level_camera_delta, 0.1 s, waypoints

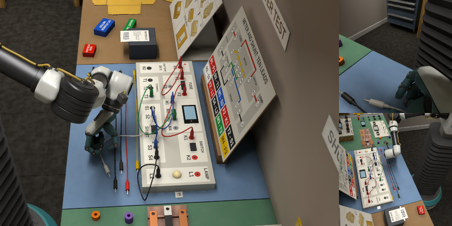R -167 1094 943, 26 83 -49, -93 7 -36, 8, tips 18 30 106, 18 64 107, 6 43 74, -10 40 67, -21 39 60. Base. Camera 1131, 2 69 72, 100 -3 0

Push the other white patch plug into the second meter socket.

R498509490501495505501t500500500i501499500m499500500r500500500l500500500 B500500500
